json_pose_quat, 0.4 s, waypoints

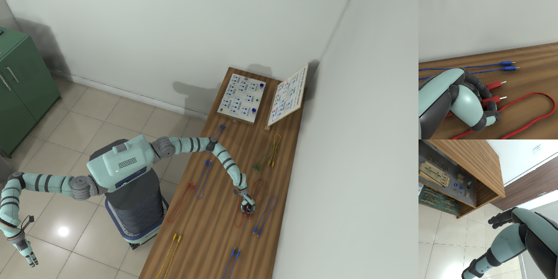R 244 -551 192, -1 -15 -99, 100 -1 -1, 81, tips 13 -10 103, 18 89 104, 3 90 105. L 639 445 1, 39 -58 -72, -83 -55 0, 1, tips 15 -28 91, 15 -47 92, 5 -37 58. Base. Camera 917 -157 1615, -42 38 -83, 60 80 6
{"right": {"position": [0.244, -0.551, 0.192], "rotation": [0.048, 0.708, 0.702, -0.058], "gripper": 0.081, "thumb": [0.013, -0.010, 0.103], "index": [0.018, 0.089, 0.104], "middle": [0.003, 0.090, 0.105]}, "left": {"position": [0.639, 0.445, 0.001], "rotation": [0.177, 0.817, -0.437, 0.332], "gripper": 0.001, "thumb": [0.015, -0.028, 0.091], "index": [0.015, -0.047, 0.092], "middle": [0.005, -0.037, 0.058]}, "base": [0.000, 0.000, 0.000]}

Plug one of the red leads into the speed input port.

{"left": {"position": [0.639, 0.445, 0.000], "gripper": 0.000, "thumb": [0.018, -0.052, 0.075], "index": [0.021, -0.025, 0.074], "middle": [0.005, -0.037, 0.055]}}
